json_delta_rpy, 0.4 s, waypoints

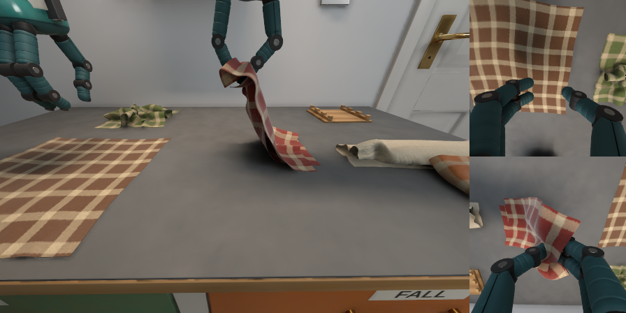R 479 -16 319, 1 0 -100, -10 100 0, 0, tips 0 -6 142, 12 8 145, -12 9 145. L 485 279 283, 0 1 -100, 100 1 0, 40, tips 0 29 145, 12 -28 147, -12 -28 147. Base. Head 0 30. Camera 189 0 336, 87 0 -50, 0 -100 0

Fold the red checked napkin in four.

{"right": {"position": {"x": -13.2, "y": -36.3, "z": 41.2}, "rotation": {"roll": 0.2, "pitch": 0.3, "yaw": -1.3}, "thumb": {"thumb_x": 0.0, "thumb_y": 16.7, "thumb_z": -9.3}, "index": {"index_x": 0.0, "index_y": -15.4, "index_z": -7.2}, "middle": {"middle_x": 0.0, "middle_y": -16.0, "middle_z": -8.0}}, "left": {"position": {"x": 0.1, "y": 0.1, "z": -0.4}, "thumb": {"thumb_x": 0.0, "thumb_y": 0.3, "thumb_z": 0.1}, "index": {"index_x": 0.0, "index_y": 0.1, "index_z": -0.2}, "middle": {"middle_x": 0.0, "middle_y": 0.0, "middle_z": -0.2}}, "base": {"forward": 0.0, "left": -0.2, "turn_left": 0.0}}
